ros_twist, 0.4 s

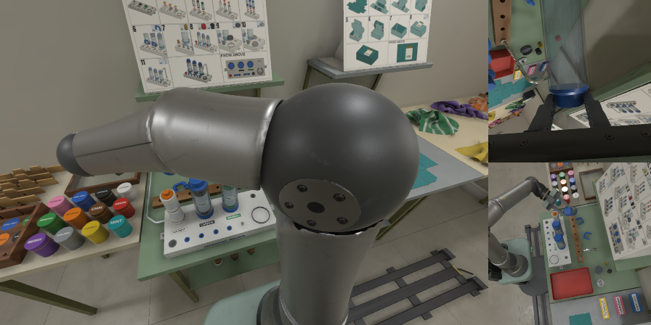R 462 176 310, 69 -60 -41, 73 52 45, 40. Base. Camera 12 127 604, 70 -20 -69, -28 -96 0

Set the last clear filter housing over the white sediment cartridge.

twist: {linear: {x: -0.151, y: 0.140, z: 0.158}, angular: {x: -0.89, y: 0.33, z: 0.35}}
gripper: {position: 0.028}
cmd_vel: {linear: {x: 0.000, y: 0.000}, angular: {z: 0.000}}
